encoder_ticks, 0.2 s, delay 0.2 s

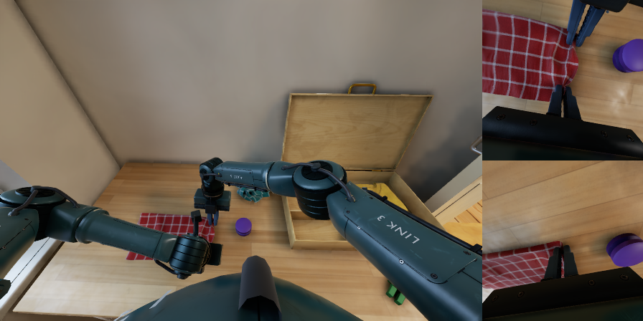R joints 73 -17 -112 42 -75 71 56, 426 124 750, -23 5 -97, 0 -100 -6, 7. L joints 59 39 -108 126 -154 83 99, 324 128 751, 37 4 -93, -2 -100 -5, 6. Torso joints 385. Base. Head 4 42. Camera 112 5 1320, 74 5 -67, 7 -100 0
2880,1853,775,2523,1198,2858,2687,7,2722,2487,817,3481,295,2989,3174,6,385,0,0,2048,2094,2525

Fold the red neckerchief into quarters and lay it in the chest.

2874,1843,775,2504,1198,2860,2680,6,2721,2493,813,3480,291,2986,3171,5,385,0,0,2048,2093,2525
